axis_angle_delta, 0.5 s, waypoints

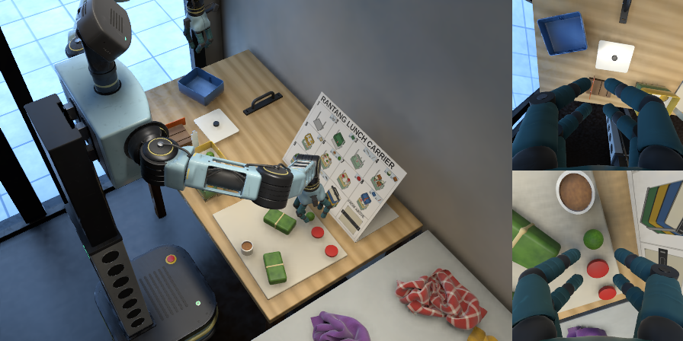R 505 -332 873, 7 -15 -99, 94 -33 12, 39, tips 19 -28 131, 19 28 131, -19 28 131, -19 -27 131. L 464 304 1146, 0 0 -100, 17 -99 0, 15, tips 19 15 131, 19 -15 131, -19 -15 131, -19 15 131. Base. Camera -182 -1055 2312, 34 53 -78, 84 -54 0

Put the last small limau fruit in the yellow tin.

right position: -0.1 0.1 -3.9; gripper: 4.3; thumb: 0.0 -0.2 0.0; index: 0.0 0.3 0.0; middle: 0.0 0.2 0.0; ring: 0.0 -0.3 0.0
left position: 0.0 0.0 0.0; rotation: -0.12 0.99 -0.05 0.1; gripper: 1.5; thumb: 0.0 0.1 0.0; index: 0.0 0.0 0.0; middle: 0.0 0.0 0.0; ring: 0.0 0.0 0.0
base: 0.0 0.0 0.0
